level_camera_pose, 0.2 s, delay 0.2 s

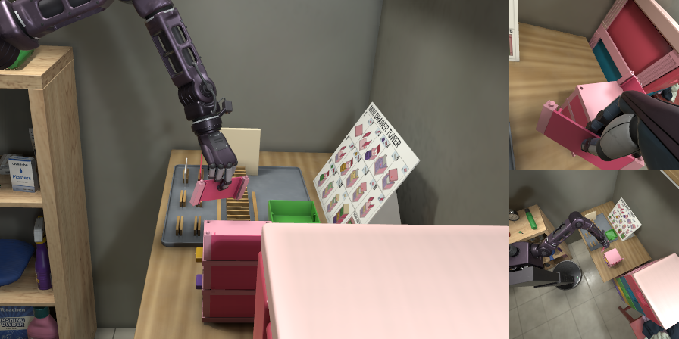R -44 534 1083, -6 99 14, 61 15 -78, 0, tips 12 32 105, 20 43 106, 5 43 106, -9 35 48, -18 34 44. Base. Camera 1525, 2 42 91, 100 -5 0
R489633521494599514561515422000t500500500i500500500m500500500r500500500l500500500 B500500500

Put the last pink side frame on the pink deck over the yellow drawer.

R495631511517599502522498402000t500511496i499497499m500495497
